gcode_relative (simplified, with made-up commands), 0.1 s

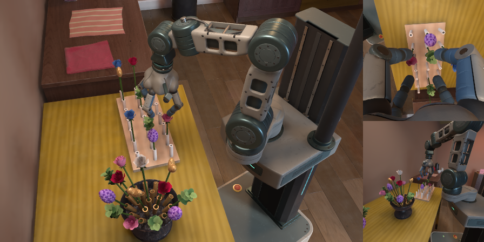R 355 -174 1051, 5 -10 -99, 40 -91 11, 62, tips 0 -41 157, 40 0 157, 0 41 157, -41 0 158. Base. Camera 771 571 1847, -39 -58 -71, -83 56 0

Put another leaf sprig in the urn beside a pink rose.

G91 G1 X5.9 Y-9.5 Z-17.0 A-0.7 B0.9 C-0.2 S62.5
